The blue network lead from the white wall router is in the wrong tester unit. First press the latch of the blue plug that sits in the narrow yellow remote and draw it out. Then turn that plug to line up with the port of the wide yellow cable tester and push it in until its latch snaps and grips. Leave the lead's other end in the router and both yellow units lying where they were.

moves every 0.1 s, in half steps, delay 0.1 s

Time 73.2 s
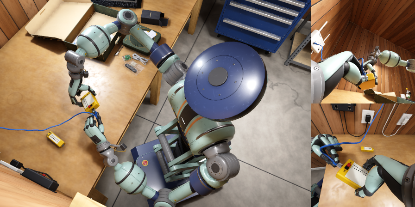C562 R432747381547588496426537444060t515509624i524584625m507584625r490543556e479702464 L445744359484513598560580499000t517463624i516445625m507455563r490457555e530789273

hold
hold
L506496499
L507496495500500502500
L507496495499500506500
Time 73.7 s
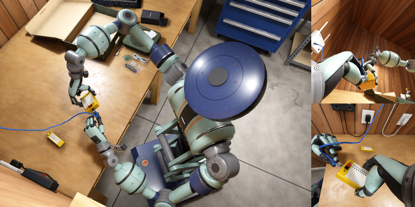C562 R432747381547588496426537444060t515509624i524584625m507584625r490543556e479702464 L445744359484513598560580499000t517463624i516445625m507455563r490457555e530789273

L505496497499500508500
L504496499498502510500
L502496498496502510500
L504496501496502510500
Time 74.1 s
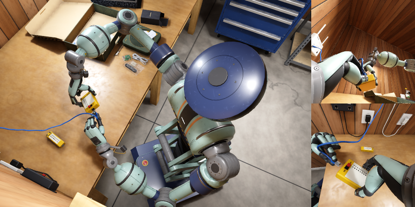C562 R432747381547588496426537444060t515509624i524584625m507584625r490543556e479702464 L445743358484513598555584498000t517463624i516445625m507455563r490457555e531790275

L504496499498502512500
L504496499498502512500
L502496498496500510500
L502496500496500510500
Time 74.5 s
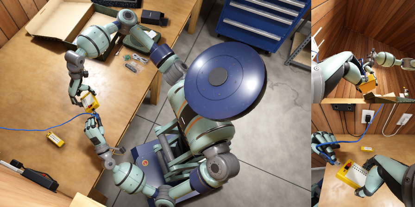C562 R432747381547588496426537444060t515509624i524584625m507584625r490543556e479702464 L446743357485513598548587496000t517463624i516445625m507455563r490457555e530791278

L504496501498502510500
L504498503499502508500e488494512
L501498504
L499500504498500502500
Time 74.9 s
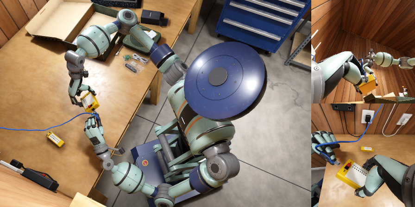C562 R432747381547588496426537444060t515509624i524584625m507584625r490543556e479702464 L446743357485514598543590494000t517463624i516445625m507455563r490457555e530791279

L499500504
L501498504500500502500
Lt501473488
hold
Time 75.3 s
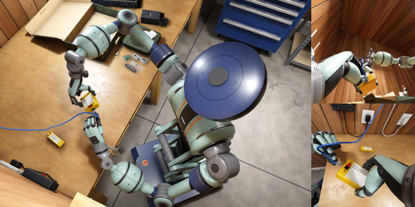C562 R432747381547588496426537444060t515509624i524584625m507584625r490543556e479702464 L445743358485514598542591493000t517463624i516445625m507455563r490457555e529790279

hold
L501498504
L499500506
L499500508
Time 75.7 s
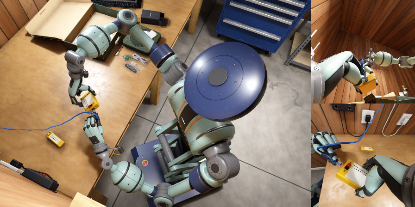C562 R432747381547588496426537444060t515509624i524584625m507584625r490543556e479702464 L445743359485514598541591493000t516463624i516445625m507455563r490457555e529790280

L501500506
L501500504
hold
hold
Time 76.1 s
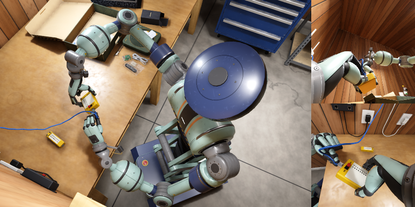C562 R432747381547588496426537444060t515509624i524584625m507584625r490543556e479702464 L444743360485514598541591493000t516463624i516445625m507455563r490457555e528790281

hold
L504498501500500498500
L504498501501500496500
L504500501501500496500
L504498501503498496500
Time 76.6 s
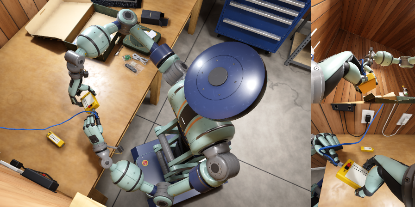C562 R432747381547588496426537444060t515509624i524584625m507584625r490543556e479702464 L444743360485514598542590494000t516463624i516445625m507455563r490457555e529790281

L504498501503498496500
L504500501503500496500
L504500501501500496500
L504498501501500496500
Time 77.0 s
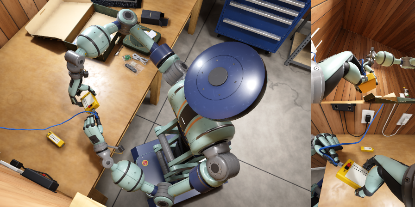C562 R432747381547588496426537444060t515509624i524584625m507584625r490543556e479702464 L444744359485513598545589496000t516463624i516445625m507455563r490457555e529791281

hold
hold
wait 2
L502496502
hold
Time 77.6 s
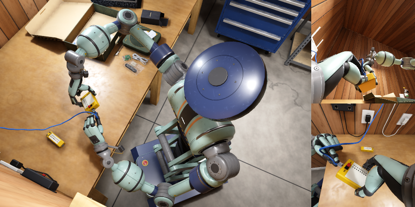C562 R432747381547588496426537444060t515509624i524584625m507584625r490543556e479702464 L444744359485512598547588496000t516463624i516445625m507455563r490457555e530791280

L503498505
L503500505
Ri498483499m499486498 L501498504
L502498502
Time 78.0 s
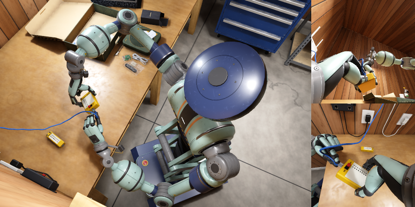C562 R432747381547588496426537444060t515509624i524584625m507584625r490543556e479702464 L444744360485512598547588496000t516463624i516445625m507455563r490457555e529791281

hold
hold
hold
L502500502
hold
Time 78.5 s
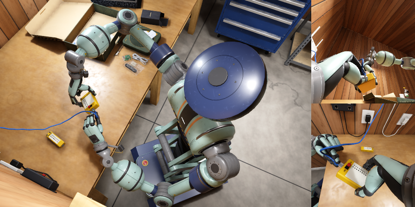C562 R432747381547588496426537444060t515509624i523585626m506584625r490543556e479702464 L444744360485512598547588496000t516463624i516445625m507455563r490457555e529791281

L502500502
L501500504
L501500504
L501500504
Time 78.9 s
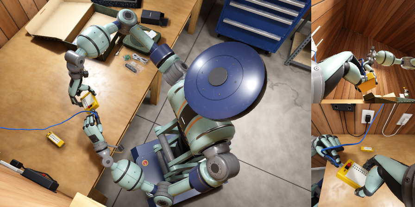C562 R432747381547588496426537444060t516509624i523585626m506584625r490543556e479702464 L443744361485512598547588496000t516463624i516445625m507455563r490457555e529791282

L501498504
hold
hold
Rt502531494i499482498m500485497
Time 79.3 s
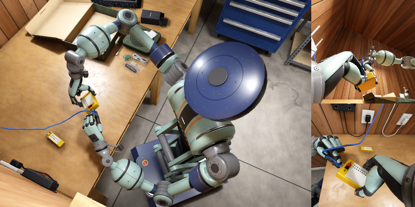C562 R432747381547588496426537444060t516509624i523585626m506584625r490543556e479702464 L443744361485512598547588496000t516463624i516445625m507455563r490457555e529791282

hold
L501500504
L498500510
L496500513
L495500515
L496502512
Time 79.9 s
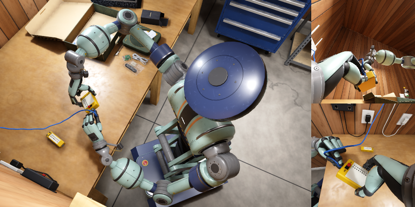C562 R432747381547588497426537444060t515509624i524585626m506584625r490543556e479702464 L442745363485512598547588496000t516463624i516445625m507455563r490457555e528791284

L498504510
hold
L501500506
L504498499
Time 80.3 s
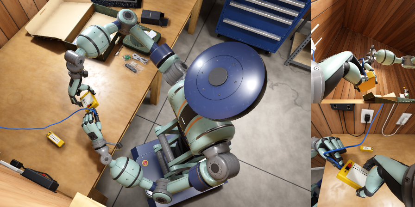C562 R431747381547588497426537444060t513510624i523585626m506585625r490543556e479702464 L442745364485512598547588496000t516463624i516445625m507455563r490457555e528791285

L510498491
L510496488
L510494488
hold
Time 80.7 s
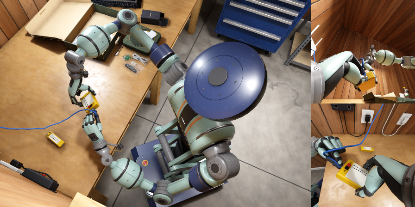C562 R432747381547588496426537444060t515509624i524585626m506584625r490543556e479702464 L443745362485513598547588496000t516463624i516445625m507455563r490457555e528791283

L507496497
hold
hold
L502498498
L502498500
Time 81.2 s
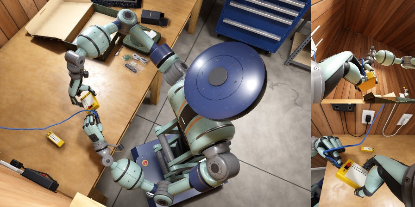C562 R432747380547588496426537443060t516509624i524584626m507584625r490543556e479702464 L443744361485513598547588496000t515463624i516445625m507455563r490457555e529791282

L501498504
L501498506t503479492i504521491
L501498504t501493498i501507498
Lt500501500i500499500
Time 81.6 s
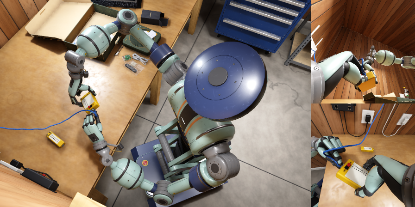C562 R432747381547588496426537444060t516509624i524584626m507584625r490543556e479702464 L443745362485512598547588496000t515463624i516445625m507455563r490457555e529791283

hold
hold
Lt500500499i500500499
Lt500502499i500498499
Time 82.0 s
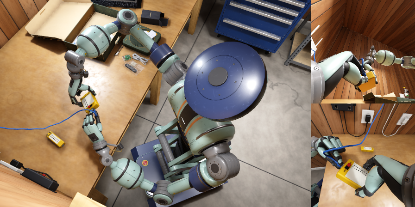C562 R432747381547588496426537444060t515509624i524584626m506584625r490543556e479702464 L443745362485512598547588496001t516465624i516442625m507455563r490457555e529791283

Lt499507500i499493500m500501503r500501503
Lt499509500i499490500m500500504r500501505
Lt499507500i499493500m500501508r500501505
Lt500502500i500498500r500501505
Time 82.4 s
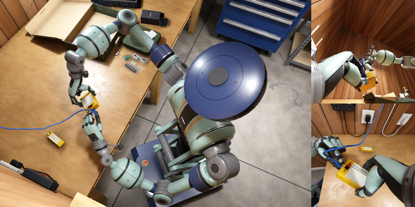C562 R432747381547588496426537444060t515509624i524584626m506584625r490543556e479702464 L443745362485513598547588496007t515469624i516438625m507456564r490457557e528791283

Lm500499504r500501505
Lm500500502r500501504
Lm500500502r500501503
Rt501531494 Lm500501503
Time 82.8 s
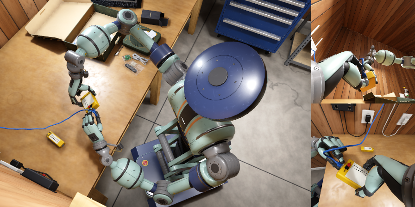C562 R432747381547588496426537444060t515509624i524584626m506584625r490543556e479702464 L443745362485512598547588496014t515473624i515433625m507456571r490459564e528791283

hold
L502498500
L499500494
L497502483
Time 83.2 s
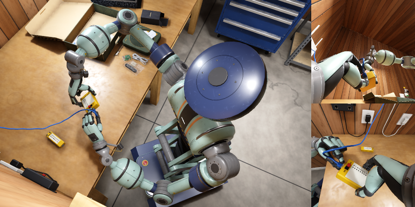C562 R432747381547588496426537444060t514509624i524584626m506584625r490543556e479702464 L442745362485512598547588496013t515473624i515434625m507457574r490460566e528791283

L494502473
L496502465e494492487
L503500456e499492480
L513496449e506496475
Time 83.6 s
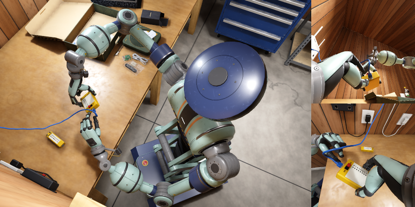C562 R432747381547588496426537444060t514509624i524584626m506584625r490543556e479702464 L441746356485513598547588496013t515473624i515434625m507457574r490460566e529791281

L521494447e513500472
R504500501 L531500450e521504469
R507506495501502504500 L547516463500500500500
R512516488500506510500 L563532474
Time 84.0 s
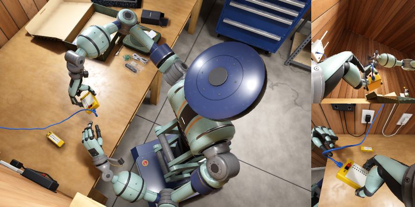C562 R432747381547588496426537444060t514509624i524584626m506584625r490543556e479702464 L445745346485513598547588496013t515473624i515434625m507457574r490460566e533791274

R522530479501512518500 L572544484
R529540472504516527500 L571546486
R532548465503516531500 L561540488
R533552463503516531500e482490477 L548530490
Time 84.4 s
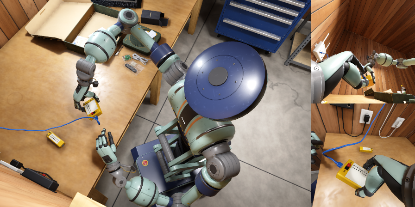C562 R435755375532595495416526452060t514509624i524584626m506584625r490543556e480703466 L460755341485512598547588496013t515473624i515434625m507457574r490460566e548798270

R533554461503518531500 L527516494
R533552463503518531500 L510506500
R528552468502514527500t503531494i499483498
R522550477501510520500
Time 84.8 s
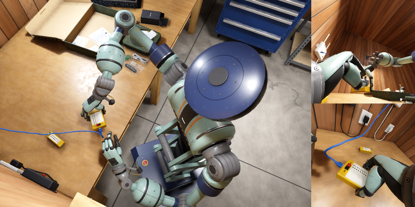C562 R441767367509599495407507464060t514509624i524584626m506584625r490543556e477702462 L465758340485512598547588496013t515473624i515434625m507457574r490460566e555801270

R514546488500506512500 L502498500
R507542495499504506500e473534477
R504536501
R502526502
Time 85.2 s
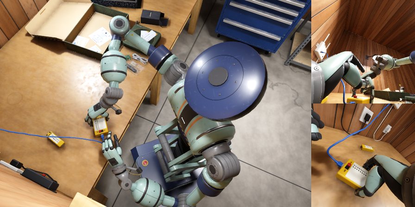C562 R442777364501600495405499468060t515509624i524584626m506584625r490543556e471706457 L465758340485512598547588496013t515473624i515434625m507457574r490460566e555801270

R502516500
hold
R504502501
hold
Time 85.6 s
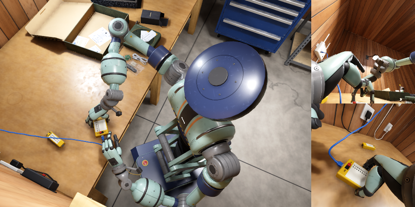C562 R442781364501600494405499468060t515509624i524584626m506584625r490543556e470708456 L465758340485512598547588496013t515473624i515434625m507457574r490460566e555801270

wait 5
L502500502
hold
hold
hold
